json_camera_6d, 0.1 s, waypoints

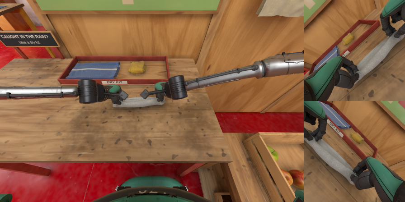R 36 -6 579, -2 59 81, -25 -78 57, 0, tips 18 46 120, 18 62 126, 3 53 123, -10 43 56, -22 42 51. L -162 7 570, 2 60 80, -12 80 -59, 0, tips 21 -45 121, 25 -60 126, 6 -55 124, -10 -43 56, -22 -42 51. Base. Head 0 46. Camera 1319, 0 -62 -78
{"right": {"position": [0.036, -0.006, 0.579], "rotation": [-0.968, 0.188, -0.164, -0.248, -0.785, 0.568], "gripper": 0.000, "thumb": [0.018, 0.046, 0.120], "index": [0.018, 0.062, 0.126], "middle": [0.003, 0.053, 0.123], "ring": [-0.010, 0.043, 0.056], "little": [-0.022, 0.042, 0.051]}, "left": {"position": [-0.162, 0.007, 0.570], "rotation": [0.992, 0.091, -0.088, -0.125, 0.796, -0.592], "gripper": 0.000, "thumb": [0.021, -0.045, 0.121], "index": [0.025, -0.060, 0.126], "middle": [0.006, -0.055, 0.124], "ring": [-0.010, -0.043, 0.056], "little": [-0.022, -0.042, 0.051]}, "base": [0.000, 0.000, 0.000], "head": [0.001, 0.800]}

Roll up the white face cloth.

{"right": {"position": [0.033, -0.039, 0.609], "rotation": [-0.968, 0.154, -0.200, -0.252, -0.581, 0.774], "gripper": 0.000, "thumb": [0.021, 0.075, 0.103], "index": [0.020, 0.038, 0.115], "middle": [0.005, 0.040, 0.115], "ring": [-0.010, 0.043, 0.056], "little": [-0.022, 0.042, 0.051]}, "left": {"position": [-0.165, -0.025, 0.600], "rotation": [0.990, 0.064, -0.122, -0.136, 0.586, -0.799], "gripper": 0.000, "thumb": [0.021, -0.076, 0.102], "index": [0.020, -0.038, 0.116], "middle": [0.005, -0.038, 0.115], "ring": [-0.010, -0.043, 0.056], "little": [-0.021, -0.041, 0.052]}, "base": [0.000, 0.000, 0.000], "head": [0.018, 0.795]}
